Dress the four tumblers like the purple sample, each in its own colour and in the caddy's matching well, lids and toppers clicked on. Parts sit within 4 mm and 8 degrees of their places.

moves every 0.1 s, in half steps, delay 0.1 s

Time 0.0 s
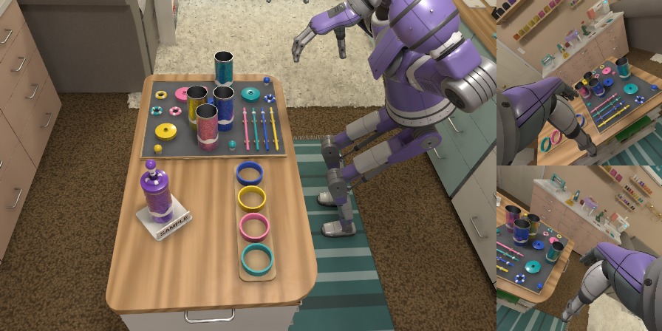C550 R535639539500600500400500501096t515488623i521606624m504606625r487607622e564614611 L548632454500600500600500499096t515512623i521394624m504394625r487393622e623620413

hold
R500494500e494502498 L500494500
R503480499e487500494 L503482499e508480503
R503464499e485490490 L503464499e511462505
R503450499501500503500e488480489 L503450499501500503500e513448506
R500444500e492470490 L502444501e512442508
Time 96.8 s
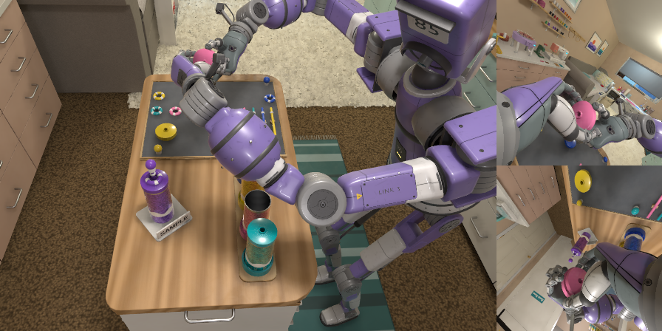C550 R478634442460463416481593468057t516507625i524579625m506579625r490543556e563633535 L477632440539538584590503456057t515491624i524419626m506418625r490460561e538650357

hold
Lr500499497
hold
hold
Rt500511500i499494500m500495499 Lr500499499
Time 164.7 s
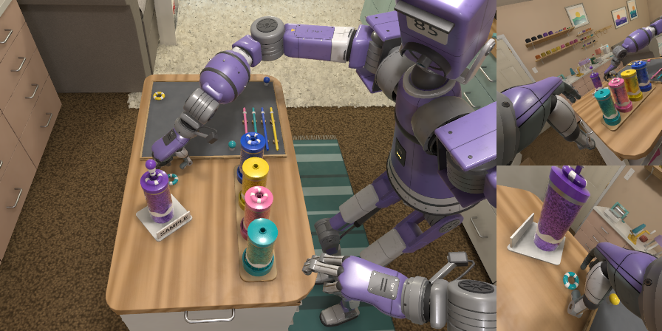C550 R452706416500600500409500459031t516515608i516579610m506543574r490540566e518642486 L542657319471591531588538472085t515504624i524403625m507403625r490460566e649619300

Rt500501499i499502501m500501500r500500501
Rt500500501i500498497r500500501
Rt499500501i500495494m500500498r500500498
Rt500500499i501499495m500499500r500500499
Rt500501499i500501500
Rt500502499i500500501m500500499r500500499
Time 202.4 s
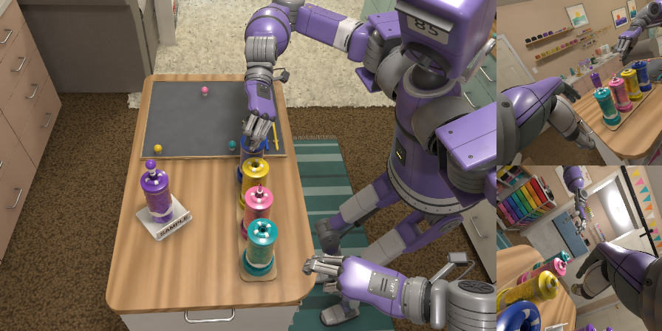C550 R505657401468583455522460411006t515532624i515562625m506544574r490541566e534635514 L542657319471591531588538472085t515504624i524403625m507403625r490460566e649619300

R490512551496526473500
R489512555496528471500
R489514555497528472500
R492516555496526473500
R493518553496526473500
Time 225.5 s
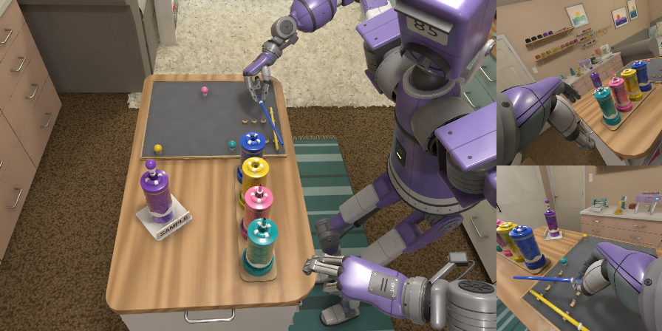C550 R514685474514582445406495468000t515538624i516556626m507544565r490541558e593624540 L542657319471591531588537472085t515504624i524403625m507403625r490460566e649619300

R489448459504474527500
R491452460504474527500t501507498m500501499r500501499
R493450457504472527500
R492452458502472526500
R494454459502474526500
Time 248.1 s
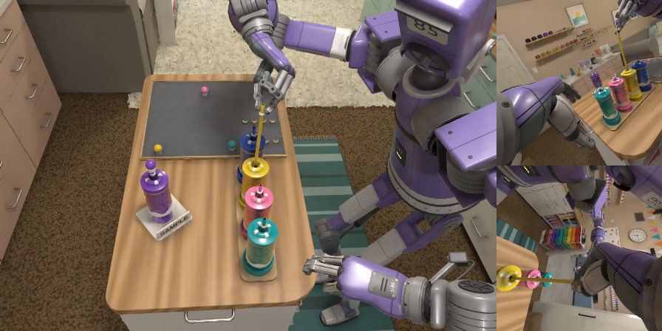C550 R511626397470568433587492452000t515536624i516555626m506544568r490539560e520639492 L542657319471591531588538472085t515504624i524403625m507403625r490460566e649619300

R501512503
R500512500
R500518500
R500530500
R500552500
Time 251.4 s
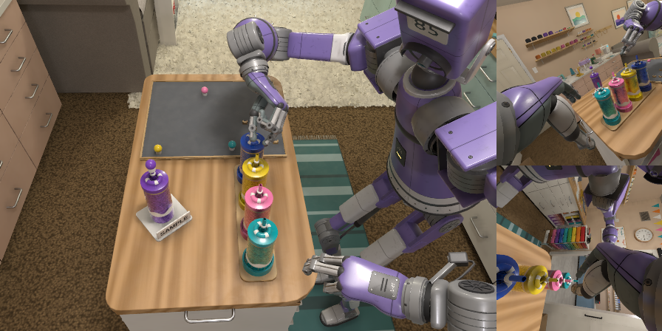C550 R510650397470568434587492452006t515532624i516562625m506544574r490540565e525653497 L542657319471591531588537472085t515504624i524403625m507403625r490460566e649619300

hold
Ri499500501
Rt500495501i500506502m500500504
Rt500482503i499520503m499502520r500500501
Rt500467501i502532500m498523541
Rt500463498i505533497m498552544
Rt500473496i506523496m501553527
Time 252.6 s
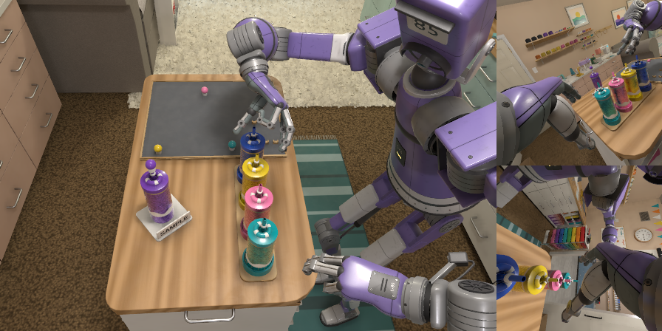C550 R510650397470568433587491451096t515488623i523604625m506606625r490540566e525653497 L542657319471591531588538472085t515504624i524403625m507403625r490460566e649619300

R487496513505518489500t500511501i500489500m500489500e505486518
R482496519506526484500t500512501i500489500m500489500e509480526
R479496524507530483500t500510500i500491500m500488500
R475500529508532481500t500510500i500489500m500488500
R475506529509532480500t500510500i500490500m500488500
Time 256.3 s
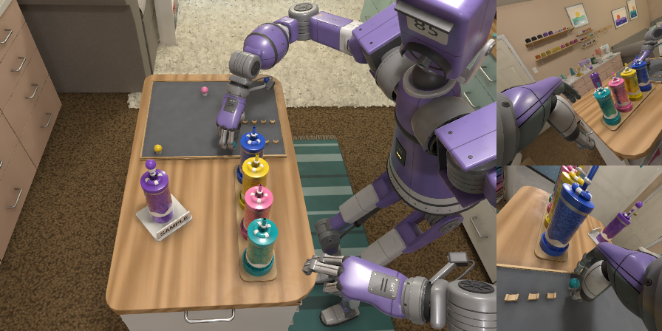C550 R495703444500600500459500409029t515525625i523568626m506569625r490540566e548650525 L542657319471591531588537472085t515504624i524403625m507403625r490460566e649619300

Rt500505500i500494500m500495500
Rt500505500i500494500m500495500
Rt500505500i500494500m500495500
Rt500501500m500495500
Rt500503499i500498499m500499499
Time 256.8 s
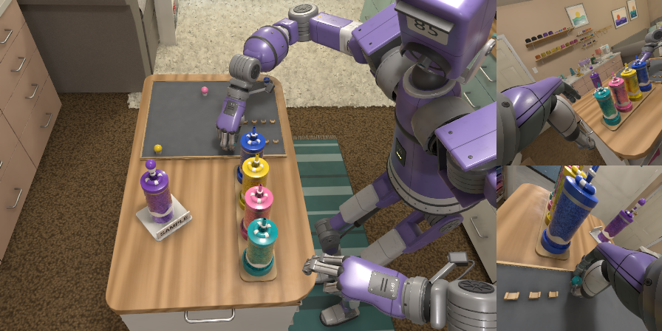C550 R495704444500600500459500409018t515529625i524561626m506562626r490540566e549650525 L542657319471591531588538472085t515504624i524403625m507403625r490460566e649619300

Rt501508497i500497498m500498498r500500499
Rt501514496i499495498m500497498r500500497
Ri499494498m500495498
Rr500500497
Ri499493498r500500497
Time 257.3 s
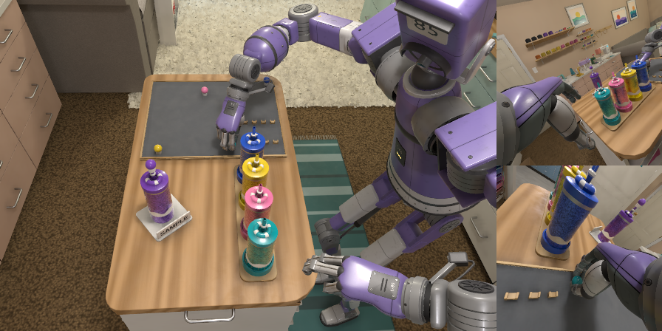C550 R495704444500600500459500409016t515531624i524561625m506563625r490540562e549650525 L542657319471591531588538472085t515504624i524403625m507403625r490460566e649619300

hold
Rr500500497
hold
Rr500501497
hold
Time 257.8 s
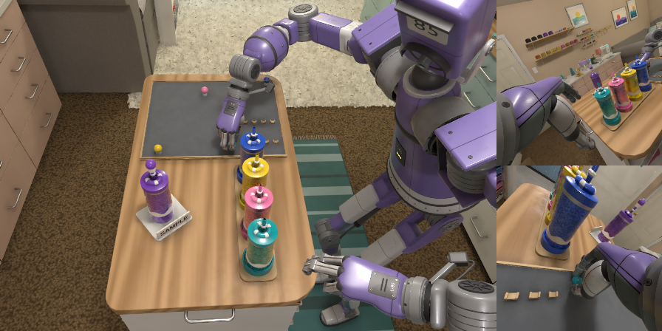C550 R495704444500600500459500409015t515531624i524560625m506563625r490541558e549650525 L542657319471591531588538472085t515504624i524403625m507403625r490460566e649619300

hold
Rt502511497r500501499
R500498500
R500486500
R498470499500502500500r500501499
R500444493
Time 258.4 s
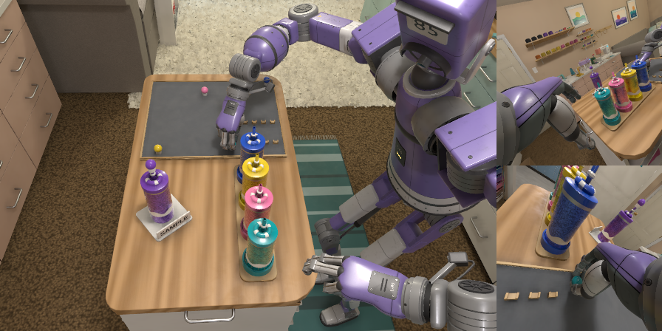C550 R495702444500600500459500409015t515531624i524560625m506562625r490542557e548650525 L542657319471591531588537472085t515504624i524403625m507403625r490460566e649619300

R503420485500502500500
R504402476500502500500e480474491
R507400468500504500500e472474484
R507398461500504500500e464478475
R507402454500504500500e456480468
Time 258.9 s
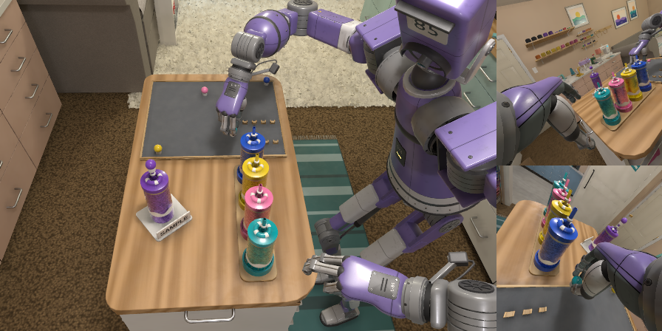C550 R496680439499600500456500410015t515531624i524560625m506562625r490543556e543644522 L542657319471591531588538472085t515504624i524403625m507403625r490460566e649619300

R508410445500506500500
R511414437500508500500
R512424429501508498500
R513432420500508500500
R514442411500510500500
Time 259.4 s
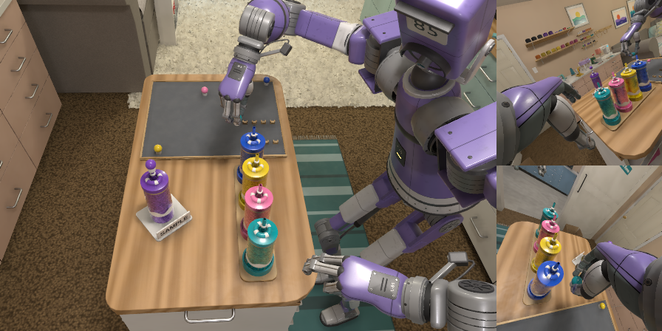C550 R498657423500600501451500413015t515531624i524560625m506562625r490543556e528638507 L542657319471591530588537472085t515504624i524403625m507403625r490460566e650619300

R517452403498510499500
R518464399498512499500e453464408
R519474397499512502500
R519480397499512502500
R520486395500512500500
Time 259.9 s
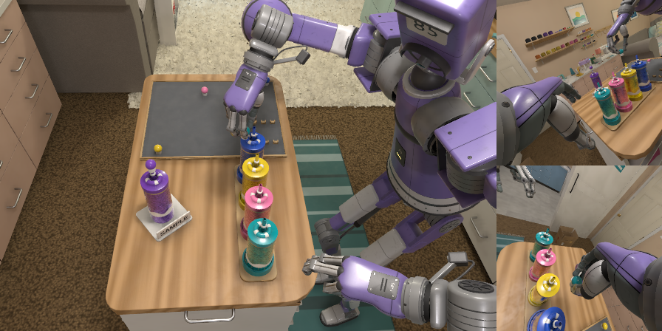C550 R503647397500600500442500418015t515531624i524560625m506562625r490543556e516629482 L542657319471591530589537472085t515504624i524403625m507403625r490460566e649619300

R518490394500512500500
R518494394499512502500
R520500395499512502500
R520506395499512502500e505482402
R518512401499510502500e512480407
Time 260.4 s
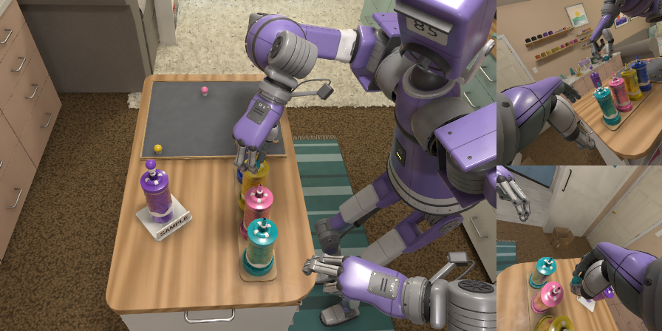C550 R509645366500600501433500426015t515531624i524560625m506562625r490543556e515624454 L542657319471591530589537472085t515504624i524403625m507403625r490460566e649619300

R517516415499510502500
R512516436498508499500
R509512458
R503506481
R501502496499500502500
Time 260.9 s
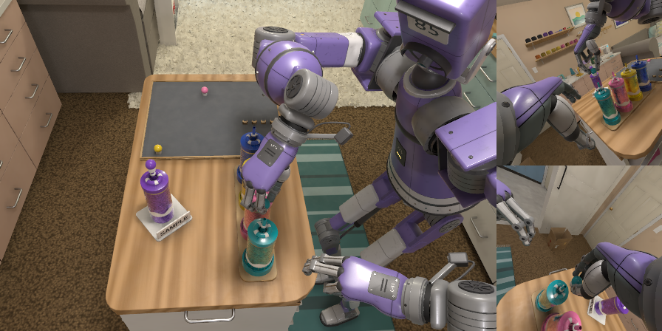C550 R512649351500600500429500430015t515531624i524560625m506562625r490543556e517622440 L542657318471591531588537472085t515504624i524403625m507403625r490460566e649619300

hold
hold
hold
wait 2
R503514499
R506528502
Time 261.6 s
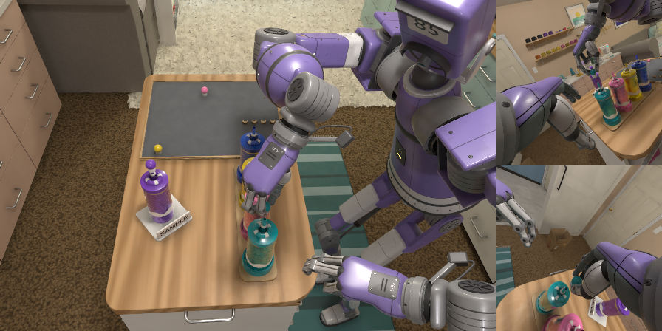C550 R512649351499600500429499430015t515531624i524560625m506562625r490543556e517623440 L542657319471591531588538472085t515504624i524403625m507403625r490460566e649619300

R506530502
R502524501
R500518500
R500516500
R500510500
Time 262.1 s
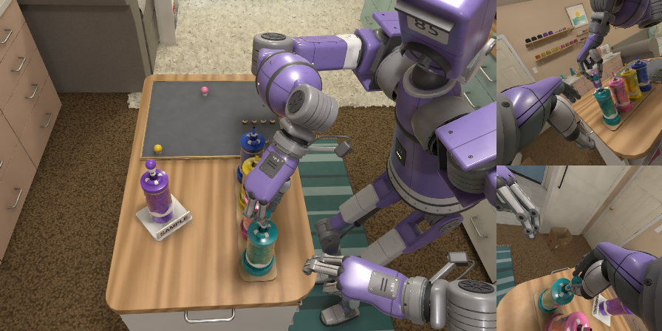C550 R512656351500600500429500430015t515531624i524560625m506562625r490543556e517627441 L542657319471591531588538472085t515504624i524403625m507403625r490460566e649619300

hold
hold
R500506500t502514496i498492498m500494498
R500512500t502518494i498490497m500492497
R500518500
R500518500t502519494i498490496m499492497
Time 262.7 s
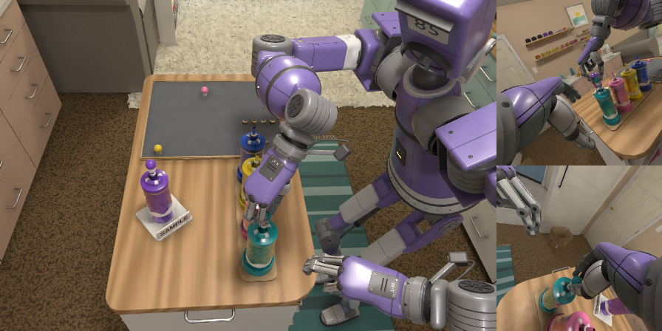C550 R512658351499600500429499430015t515532624i524560626m507562625r490543556e517628441 L542657319471591531588538472085t515504624i524403625m507403625r490460566e649619300

R500518500
hold
R500510500
R500502500
R500492500
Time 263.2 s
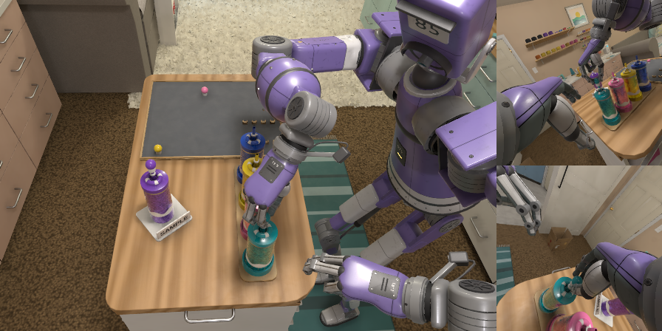C550 R512658351499600499429499430014t515532624i524560625m506562625r490543556e517628441 L542657319471591531588537472085t515504624i524403625m507403625r490460566e649619300

R500486500
R500486500
hold
hold
hold
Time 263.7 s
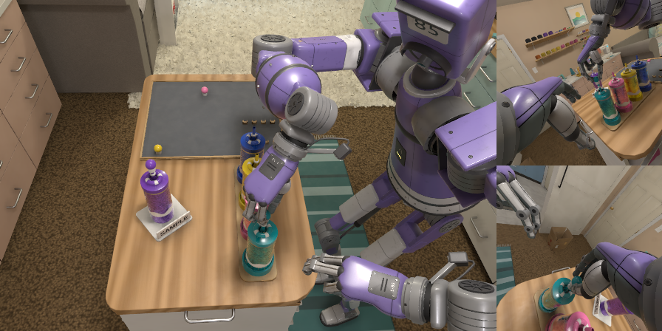C550 R512656351500600500429500430014t515532624i524560625m506562625r490543556e517627441 L542657319471591531588538472085t515504624i524403625m507403625r490460566e649619300

R500502500
R502506501
R502508501
R500508500
hold
hold
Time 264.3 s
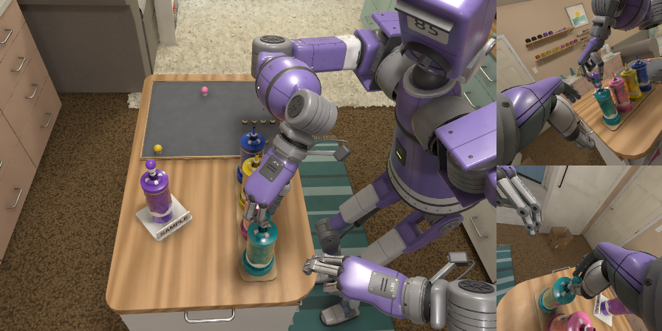C550 R513658351499600500429499430014t515532624i524560625m506562625r490543556e517628441 L542657319471591531588538472085t515504624i524403625m507403625r490460566e649619300

hold
R500502500t501509497i499495498m500496498
R500504500t500499500i500499500m500499500
Ri500501500m500501500
Rt500499500i500502500m500502500
Rt500499500i500502500m500503500
Rt500498500i500503500m500503500
Rt500492500i500509500m500508500r500499504
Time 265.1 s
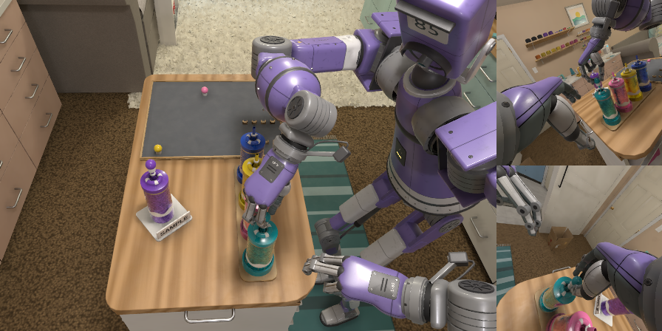C550 R513658351500600500429500430020t515529624i524563625m506565625r490543556e517628441 L542657319471591531588538472085t515504624i524403625m507403625r490460566e649619300

R500496500t500489500i500512500m500511500r500499505
R500472500i500510500r500499505e502476497
R498448506500502500500r500499505
R488454535500506500500r500499505
R476474571500512500500r500499504
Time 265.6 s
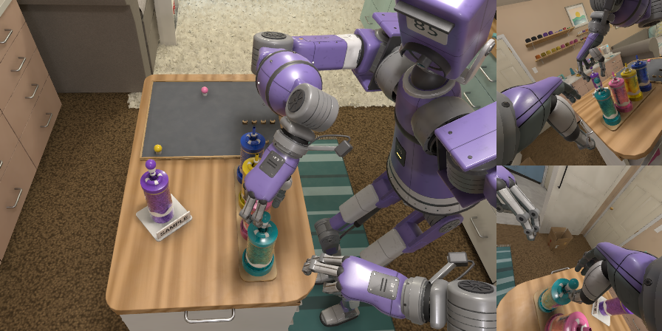C550 R512651353500600500428500431043t515518624i524576625m506576625r490541563e516624443 L542657318471591531588538472085t515504624i524403625m507403625r490460566e650619300

R470496595500516500500
R466508607500518500500
R467516610501518498500e493514599
R468518609501516498500e501512602
R469520607503516499500
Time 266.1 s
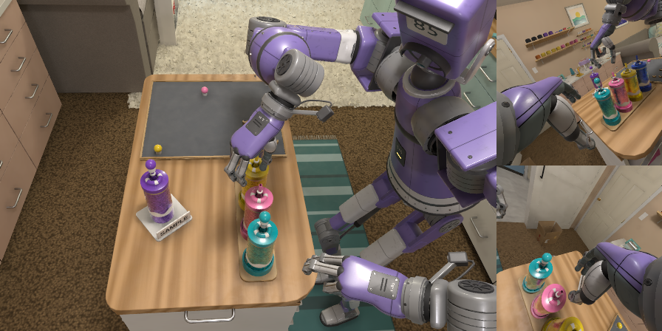C550 R503652381500600499418499443043t515518624i524576625m506576625r490540566e514627468 L542657319471591531588538472085t515504624i524403625m507403625r490460566e650619300

R468522609502518501500
R469522607500518500500
R469524607501518498500
R469526607501516498500
R470526605500516500500e542512591
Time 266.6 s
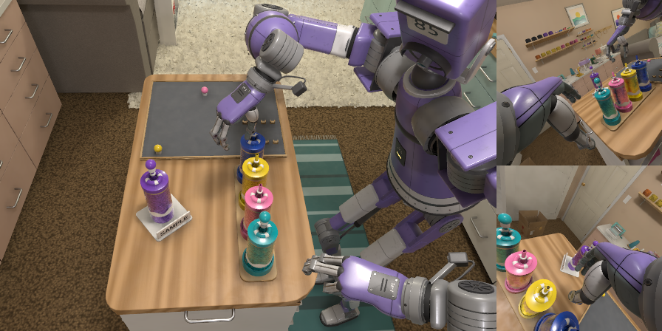C550 R496658407500600500410500456043t515518624i524576625m506576625r490540566e520633493 L542657319471591531588538472085t515504624i524403625m507403625r490460566e650619300

R471528608502518501500
R473528607503518499500
R472530609501516498500
R472530606500516500500
R472532609500518500500
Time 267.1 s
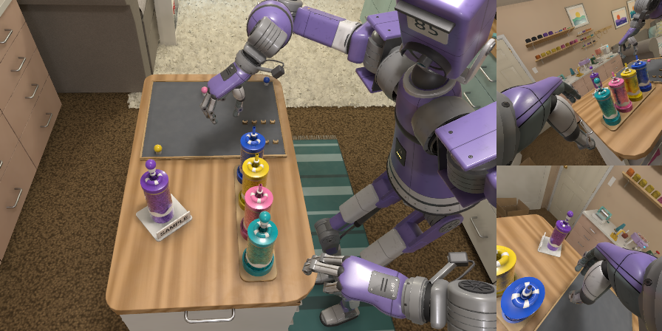C550 R488665435500600500405500470043t515518624i524576625m506576625r490540566e534637515 L542657319471591531588538472085t515504624i524403625m507403625r490460566e650619300

R472534609500518500500
R473536607500516500500
R475538606502516501500
R476538604502516501500
R475542606500518500500
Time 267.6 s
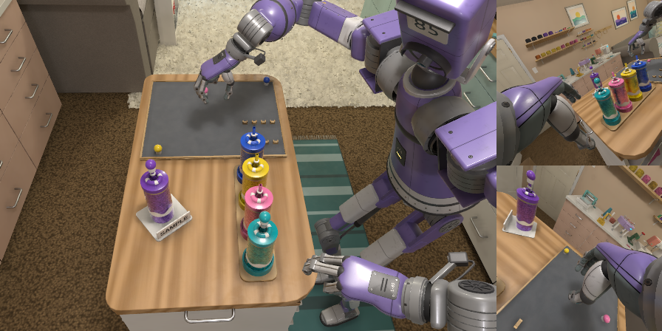C550 R480676467500600500401500486043t515518624i524576625m506576625r490540566e552638529 L542657319471591531588538472085t515504624i524403625m507403625r490460566e650619300

R477542603500516500500
R478544601500516500500
R478546601500516500500
R480550602500516500500
R481548596502516501500
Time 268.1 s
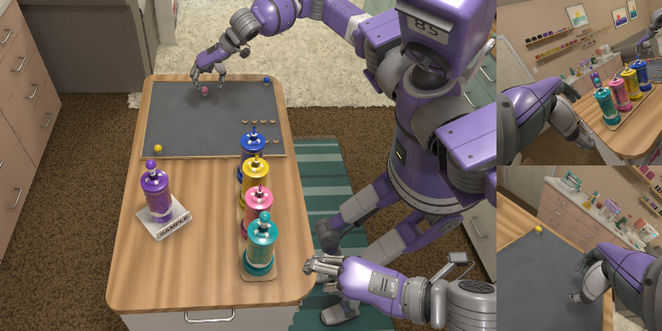C550 R475686491500600500400500499043t515518624i524576625m506576625r490540566e562636534 L542657319471591531588538472085t515504624i524403625m507403625r490460566e650619300

R482544587502514501500
R485534565500510500500
R491524545500506500500
R497510519
R498502506502502501500
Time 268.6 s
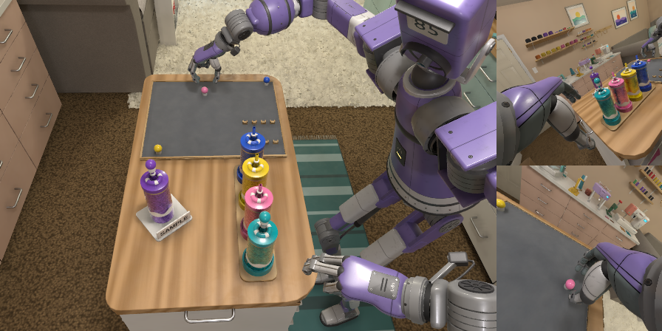C550 R471695509500600500400500509043t515518624i524576625m506576625r490540566e564636535 L542657319471591531588538472085t515504624i524403625m507403625r490460566e649619300

hold
hold
hold
hold
hold
R494520494t500505500i500495500m501495500
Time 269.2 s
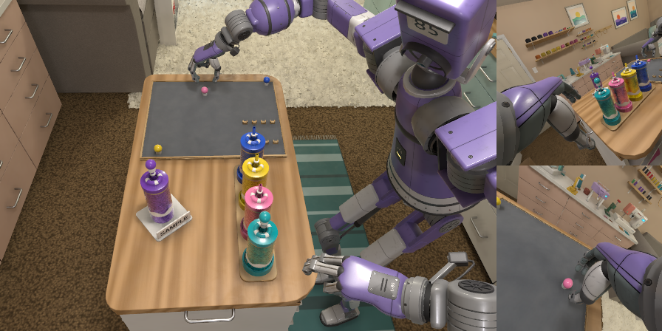C550 R471695509500600501400500509043t515518624i524576625m506576625r490540566e564636535 L542657319471591531588537472085t515504624i524403625m507403625r490460566e649619300

R491538489
R492546490t500505500i500495500m500495500
R496538495t500504500i500495500m500495500
R500522500t500504500i500495500m500495500
R500508500t500504500i500495500m500495500
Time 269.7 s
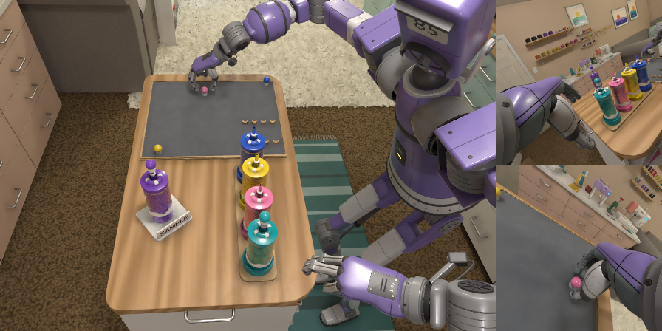C550 R469704507500600501400500509028t515525624i524568625m507568625r490540566e562639534 L542657319471591531588537472085t515504624i524403625m507403625r490460566e649619300

Rt500504500i500495500m500495500
Rt500504500i500495500m500495500
Rt500505500i500495500m500495500
Rt500502500i500495500m500498500
Rt500499500i500494500m500501500
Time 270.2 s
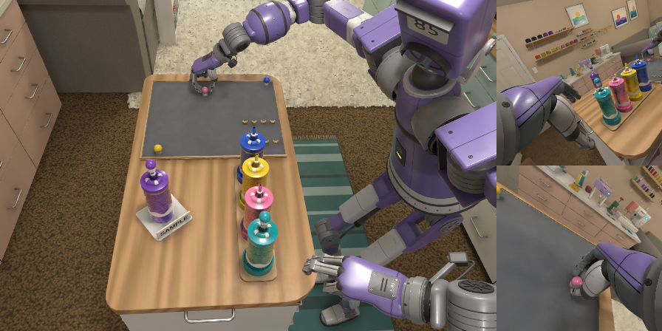C550 R469704507500600501400500509018t515529625i524561626m507562626r490540566e562639534 L542657319471591531588538472085t515504624i524403625m507403625r490460566e649619300

Rt500505499i499498499m500497499
Rt501511497i499498498m500495498r500500498
Rt501510498i499499499m500496499r500500497
Rt501509498r500500497
Ri499496499r500500497
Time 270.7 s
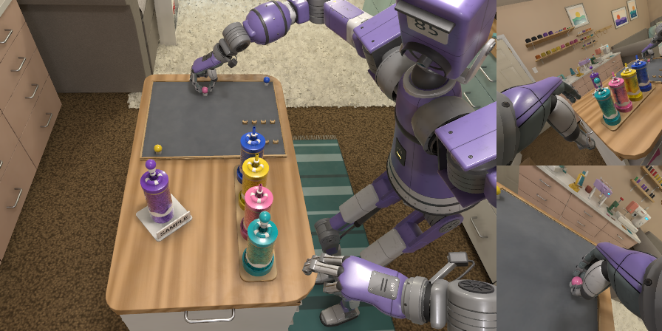C550 R469704507500600501400500509017t515530624i524561626m507562626r490541563e562639534 L542657319471591531588538472085t515504624i524403625m507403625r490460566e649619300

Rt501509498m499495498r500500497
Rr500500497
Rr500500497
Rr500501497
hold
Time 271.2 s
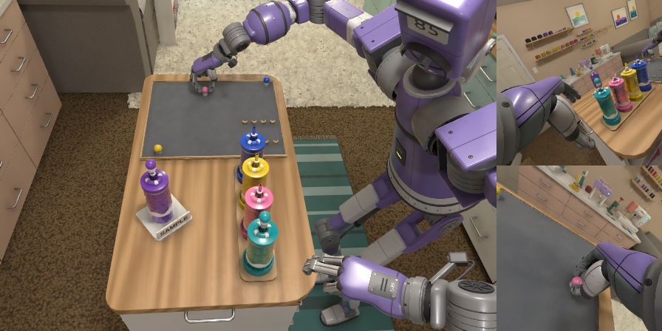C550 R469704507500600501400500509016t515530625i523560625m506562625r490541558e562639534 L542657319471591531588538472085t515504624i524403625m507403625r490460566e649619300

Rt500509497r500501498
R500498500r500501498
R500486500
R501472496
R506456473500494500500
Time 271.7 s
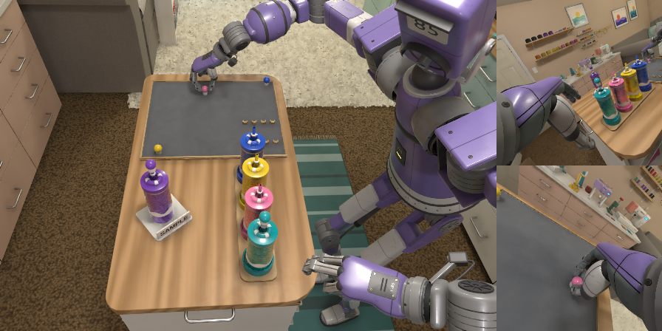C550 R469701507500600501400500509016t515530624i523560625m506562625r490542556e562638534 L542657319471591531588537472085t515504624i524403625m507403625r490460566e649619300

R512444443500488500500
R516440422500484500500
R521446408500482500500t500510498m500495498r500501500
R523454402498482499500i500495499
R524460400498482499500t500511497i499495498m500494497
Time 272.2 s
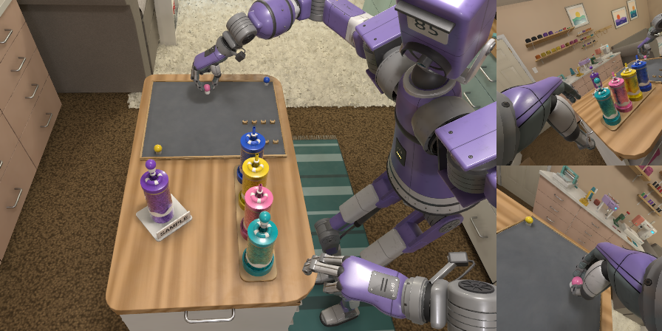C550 R474688487499600501400500496016t515530624i524560625m506562625r490543556e560638533 L542657319471591531588537472085t515504624i524403625m507403625r490460566e649619300

R525462399500480500500i499495498
R525462401500480500500t501512496i499495498m500493497
R527462400498480499500t501512497m500493498e456506475
R527462400498480499500e451504469
R525462401500480500500e447504464
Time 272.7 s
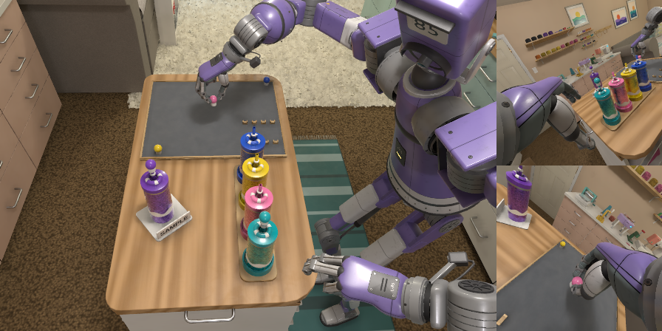C550 R482676458499600500403499476015t515531624i524559625m506561626r490543556e549640527 L542657319471591530588537472085t515504624i524403625m507403625r490460566e649619300

R528462398500480500500
R528464401501482498500
R530462402498482499500
R530462402498480499500
R531462400500480500500e441490434
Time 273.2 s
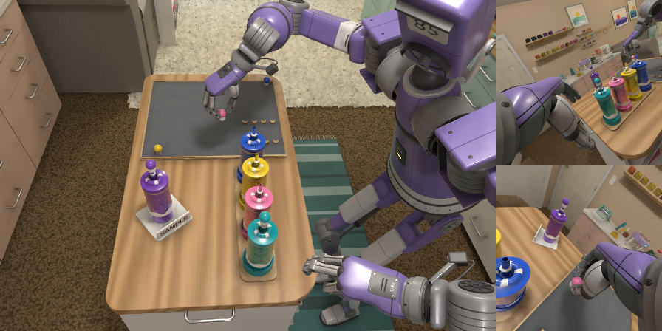C550 R489667435500600500408500461015t515531624i524559625m506561626r490543556e534641514 L542657319471591530588537472085t515504624i524403625m507403625r490460566e649619300

R531462400500480500500e443484428
R531460400500480500500e446482423
R533462401498480499500e452482417
R533462401498480499500e458478416
R532464403500480500500
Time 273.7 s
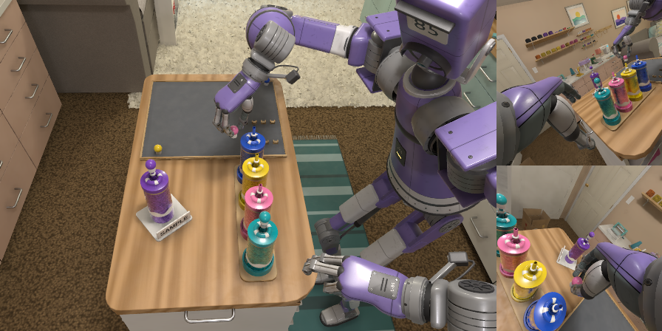C550 R497657408500600500416500445015t515531624i524559625m506561626r490543556e520636493 L542657319471591530588537472085t515504624i524403625m507403625r490460566e650619300

R533464404500480500500
R535462401499480502500
R533468404500480500500
R534478407500482500500
R533488416498484499500
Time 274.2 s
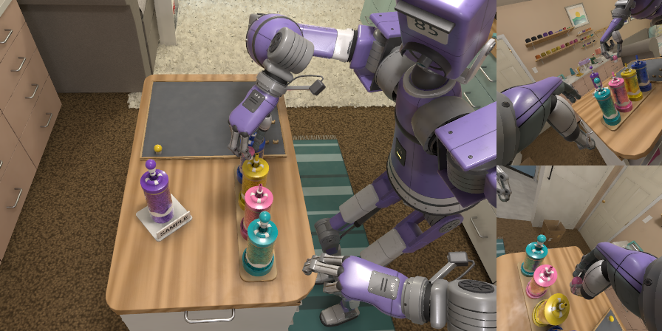C550 R506649383500600501427500431015t515531624i524559625m506561626r490543556e514630469 L542657319471591530588537472085t515504624i524403625m507403625r490460566e649619300

R524496436497486501500
R515502460499490502500e501490467
R508502481
R503500495
R500500500498500499500
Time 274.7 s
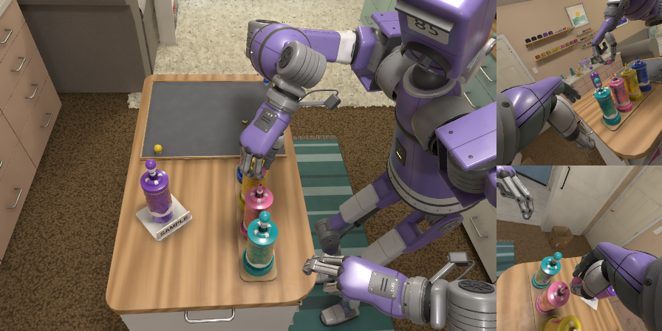C550 R510648373499600500433500426015t515531624i524559625m506561626r490543556e514628460 L542657319471591531588537472085t515504624i524403625m507403625r490460566e649619300

hold
Ri499495499m500492496
hold
hold
R501516498
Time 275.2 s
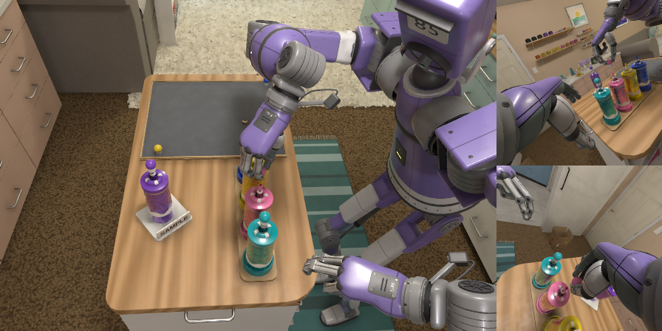C550 R510648373500600500433500426015t515530625i524559625m506561625r490543556e514628461 L542657319471591531588538472085t515504624i524403625m507403625r490460566e649619300

R504528498
R504530498
R503524499
R500520500
R499516502
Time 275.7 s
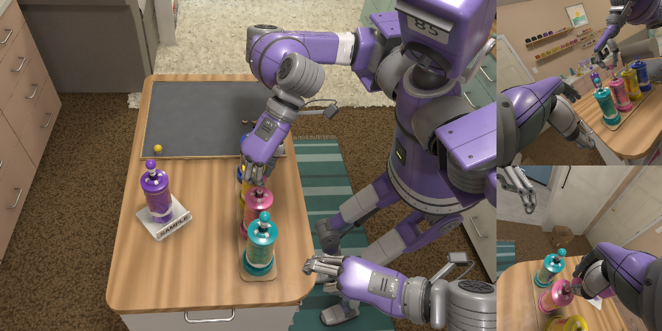C550 R511655373500600500433500426015t515530625i524559625m506561625r490543556e514632461 L542657319471591531588538472085t515504624i524403625m507403625r490460566e649619300

R500510500
R500504500
hold
hold
R500506500t501518495i499493498m499491496
R502512501t501519494m499490496
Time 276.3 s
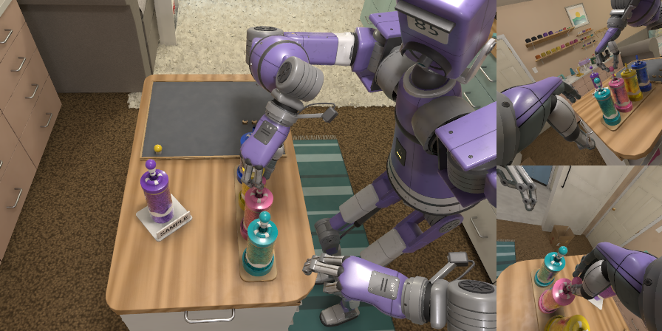C550 R511657373500600500433500426014t515531625i524559625m506561625r490543556e514633461 L542657319471591531588538472085t515504624i524403625m507403625r490460566e649619300

R502518501t501520493i499492497m499489495
R500518500t501519494
R500518500
R500518500
R500512500
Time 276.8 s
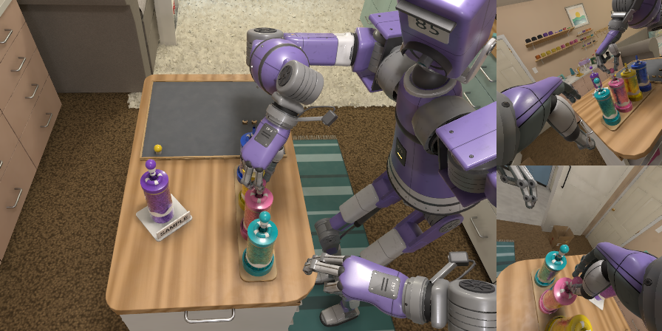C550 R511658373499600499433499426014t515531624i524558625m505561625r490543556e514635462 L542657319471591531588538472085t515504624i524403625m507403625r490460566e649619300

R499502502
R499494502
R500486500
R501486498
hold
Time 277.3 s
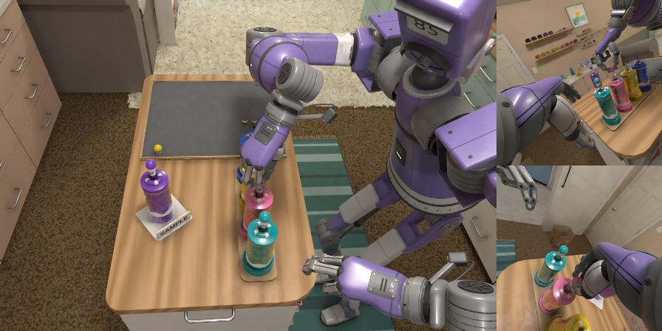C550 R511656373500600500433500426013t515531624i524558625m505561625r490543556e514634461 L542657319471591531588538472085t515504624i524403625m507403625r490460566e649619300

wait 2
R500502500
R500506500
R500508500
R500508500
R500506500
